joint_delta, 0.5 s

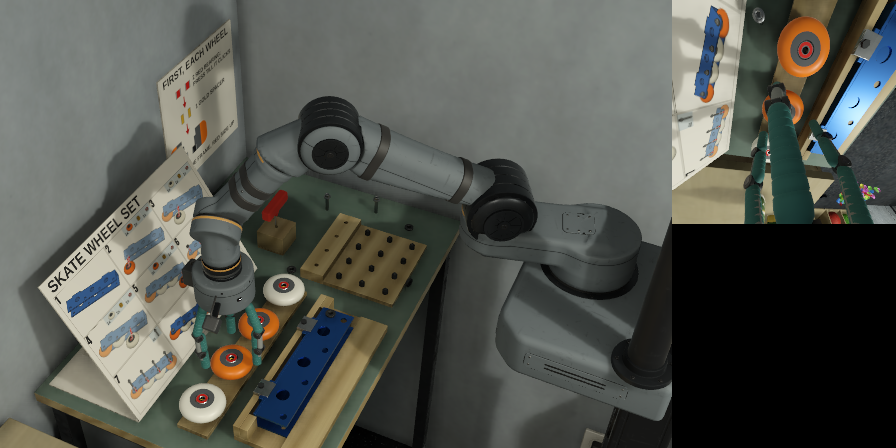R joints -15 -12 57 85 -12 45 46, 592 240 72, 0 -1 -100, -49 -87 1, 86. Torso joints 894. Base. Camera -27 1135 1304, 32 -68 -66, -90 -43 1

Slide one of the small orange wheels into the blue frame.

R499501520493504485504500
